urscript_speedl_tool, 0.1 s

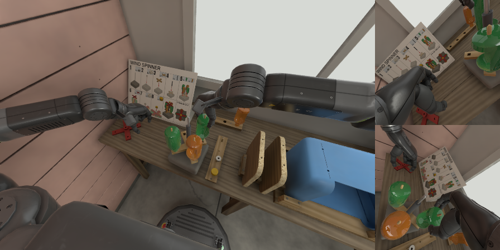R 57 363 322, 0 100 1, -47 0 88, 48, tips 15 14 124, 23 77 125, 6 77 125, -10 43 56, -22 42 50. L -193 444 359, -1 100 0, -51 0 -86, 35, tips 15 -12 124, 15 -81 125, 6 -44 74, -10 -40 66, -22 -39 59. Base. Head 16 48. Camera 1367, -1 78 63, 100 1 0

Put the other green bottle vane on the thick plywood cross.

speedl(in_tool([-0.007, -0.003, 0.023, 0.00, 0.00, 0.00]), a=5) # right
rq_move(168) # right
set_thumb([0.000, 0.000, 0.000]) # right
set_index([0.000, 0.000, 0.000]) # right
set_middle([0.000, 0.000, 0.000]) # right
set_ring([0.000, 0.000, 0.000]) # right
set_little([0.000, 0.000, 0.000]) # right
speedl(in_tool([0.000, 0.000, 0.000, 0.00, 0.00, 0.00]), a=5) # left
rq_move(161) # left
set_thumb([0.000, 0.000, 0.000]) # left
set_index([0.000, 0.000, 0.000]) # left
set_middle([0.000, 0.000, 0.000]) # left
set_ring([0.000, 0.000, 0.000]) # left
set_little([0.000, 0.000, 0.000]) # left
set_base([0.000, 0.000, 0.00])
set_head([0.00, 0.00])
